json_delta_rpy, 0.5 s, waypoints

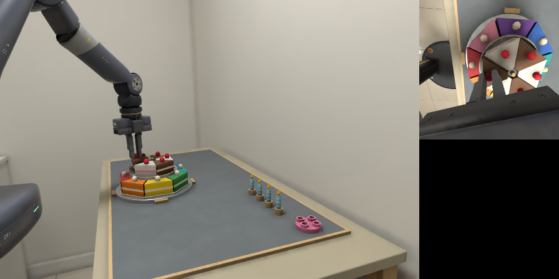R 372 372 136, 1 0 -100, 86 51 1, 14. Base. Camera 484 -577 348, 14 97 -19, 99 -15 -5

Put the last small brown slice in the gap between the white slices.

{"arm": {"position": {"x": 2.3, "y": 1.7, "z": -12.0}, "rotation": {"roll": 0.1, "pitch": -0.1, "yaw": 0.0}, "grip": 0.09}, "base": {"forward": 0.2, "left": -0.8, "turn_left": 0.0}}
